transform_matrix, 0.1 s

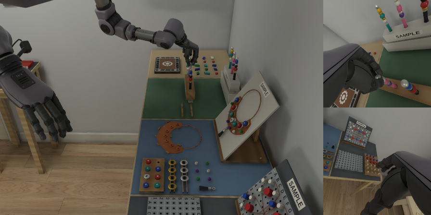R 430 -399 373, 0 0 -100, 100 0 0, 96, tips 15 -12 123, 26 105 124, 5 106 125, -16 106 122, -40 102 103. L 401 484 158, -1 0 -100, -37 -93 0, 5, tips 15 -36 124, 21 -57 125, 5 -57 125, -11 -40 60, -27 -37 55. Base. Camera 942 -742 777, -42 72 -55, 87 49 -1
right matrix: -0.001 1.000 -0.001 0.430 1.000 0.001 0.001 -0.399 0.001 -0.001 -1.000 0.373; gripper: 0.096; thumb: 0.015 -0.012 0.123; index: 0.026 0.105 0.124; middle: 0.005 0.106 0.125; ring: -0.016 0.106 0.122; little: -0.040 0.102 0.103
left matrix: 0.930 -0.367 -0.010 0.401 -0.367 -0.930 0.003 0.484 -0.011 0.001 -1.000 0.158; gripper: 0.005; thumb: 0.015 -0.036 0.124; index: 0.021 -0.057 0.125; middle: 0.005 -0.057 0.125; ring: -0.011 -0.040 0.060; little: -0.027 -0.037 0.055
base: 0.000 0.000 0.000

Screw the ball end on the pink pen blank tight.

right matrix: 0.000 1.000 0.000 0.430 1.000 0.000 0.000 -0.399 0.000 0.000 -1.000 0.373
left matrix: 0.675 -0.738 -0.001 0.400 -0.738 -0.675 0.002 0.484 -0.002 -0.001 -1.000 0.158; gripper: 0.000; thumb: 0.016 -0.048 0.120; index: 0.020 -0.051 0.123; middle: 0.005 -0.051 0.122; ring: -0.011 -0.041 0.057; little: -0.027 -0.038 0.053
